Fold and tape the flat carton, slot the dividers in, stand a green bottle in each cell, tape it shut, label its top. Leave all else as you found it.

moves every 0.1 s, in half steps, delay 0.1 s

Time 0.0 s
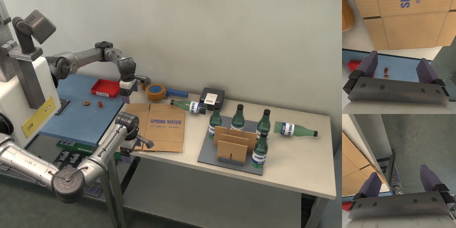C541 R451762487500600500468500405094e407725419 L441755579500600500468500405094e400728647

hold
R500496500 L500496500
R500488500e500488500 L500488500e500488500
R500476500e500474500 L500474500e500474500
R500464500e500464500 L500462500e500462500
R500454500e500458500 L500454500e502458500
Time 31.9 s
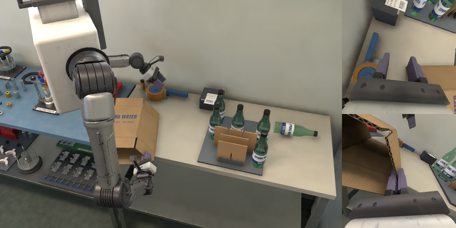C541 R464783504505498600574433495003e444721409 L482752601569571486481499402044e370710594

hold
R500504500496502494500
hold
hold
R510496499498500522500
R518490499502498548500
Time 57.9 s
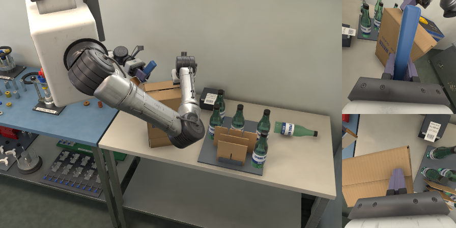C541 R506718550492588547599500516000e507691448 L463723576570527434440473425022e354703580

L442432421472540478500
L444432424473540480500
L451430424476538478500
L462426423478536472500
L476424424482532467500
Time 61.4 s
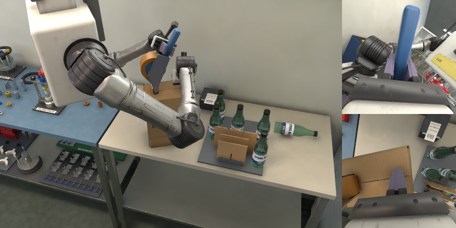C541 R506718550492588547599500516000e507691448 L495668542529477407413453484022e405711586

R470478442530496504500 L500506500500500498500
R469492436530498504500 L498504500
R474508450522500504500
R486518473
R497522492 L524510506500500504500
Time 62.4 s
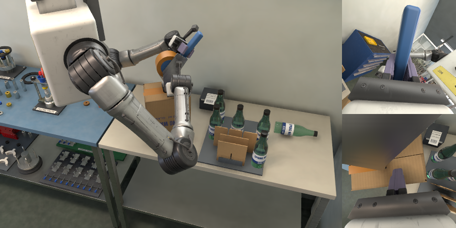C541 R499717536489573567598499518000e500697424 L519674546533480408426434488022e425706587

L597536515499500520500
L595534515499500516500
L587532513499498514500
L577526512499498508500
L561520511500498504500
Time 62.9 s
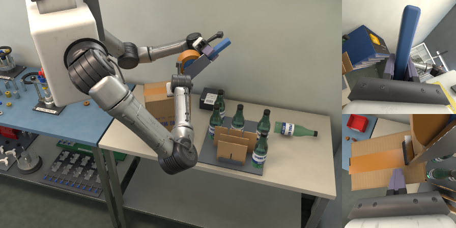C541 R499717536488573567598499518000e500697424 L544681551537485408442419490022e446697585

L550514508500498500500
L534510505500500498500
L524508502502500496500
L510508501502500496500
L498508500
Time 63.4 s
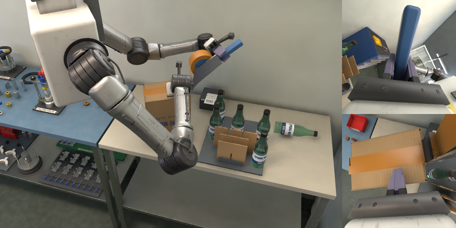C541 R499717536488573567598499518000e500697424 L553683552537486408442419489022e455691583

L494516500
L494532500
L492548497
L494546498497500508500
L498544498
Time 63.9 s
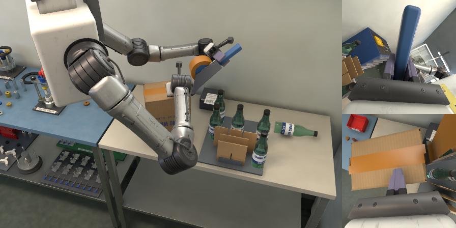C541 R499717536488573567598499518000e500697424 L553690552537485408440421489022e455692580

L496542500
L486522499500500500500e488508505
L474496496503500486500
L460476493504500476500
L450466492504500472500
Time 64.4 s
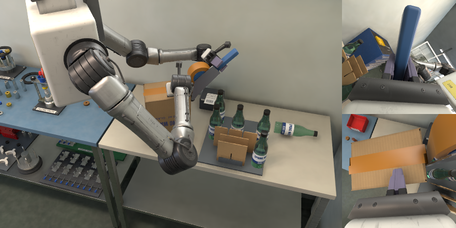C541 R499717536488573567598499518000e500697424 L550694552536483408433427488022e454693580

R498524498 L462474493504500478500
L482490497
hold
hold
R504504468 L521472508
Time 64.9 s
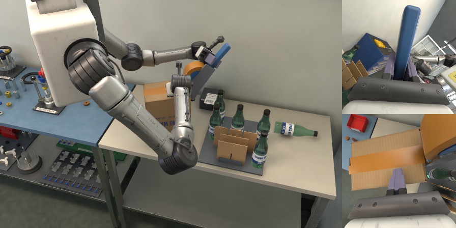C541 R499717536488573567598499518000e500697424 L544689551533480408423438486022e447698581

R509490438498500502540 L543442515503502510500
R505496438509498509540 L545422515517510519500
R497516454521496518540 L529424518528518530500
R489544463530496522540 L506448525532514530500
R488560469534496525540 L488480531532508522500
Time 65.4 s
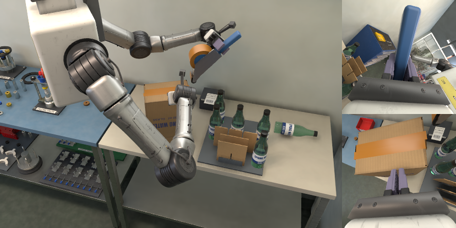C541 R499721522479562575598508521014e496694406 L551672556526503403435427481022e459683590

R486568477539498519540 L465522542529500512500e470488554
R489570489541502509540 L452552555526494504500e442514554
R488574497540506503540e407558505 L444572558524492500500e430526547
R488576503540506497540e375578533 L444572554522492500500e429524541
R485578509542508495540 L444572556524490500500
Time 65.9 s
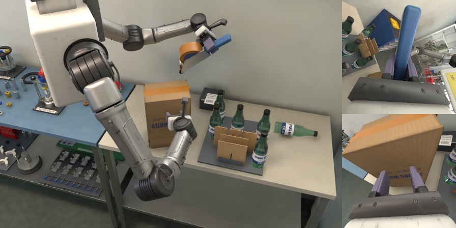C541 R496740519476529593597508523059e474706404 L539686569530527408439432460022e444685603

R485578511544508495535 L443574560526490500500
R486572525536508495500 L441574560524490500500
R487562539528506496500 L443572560524490500500
R492538531516502497500 L443572560524490500500
L441572560526492500500
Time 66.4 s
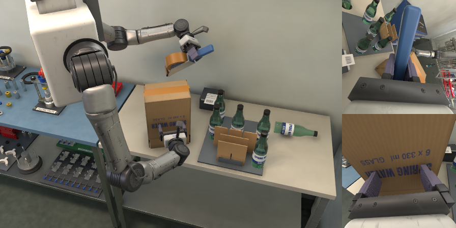C541 R492757524482500598598500518094e456716422 L524704584538545419442444441022e427689611

L442574558526492500500
R500500500 L443574560524490500500
L445574562524490500500
L448576558526490502500
L454582555528490506500
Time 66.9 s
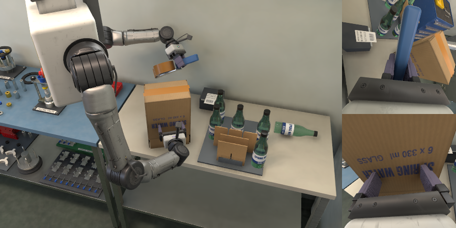C541 R492758525482500598598499518094e455717425 L508725600546561436446461425022e408690615

L462588553527490510500
L470592552529490516500
L476596550532488522500e506498500
L482600549532488524500e520502495
L486602547532490524500e533510486
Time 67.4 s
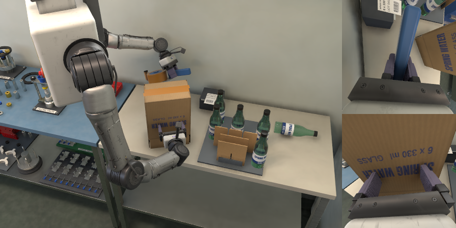C541 R492758525482500598598499518094e455717425 L499754615541583463459480411022e404691615

L487602545532490524500e538514481
L487600545532488524500e544514477
L487594541528488522500e550514472
L490588533525490520500e557514466
L495576520515494513500e555514464
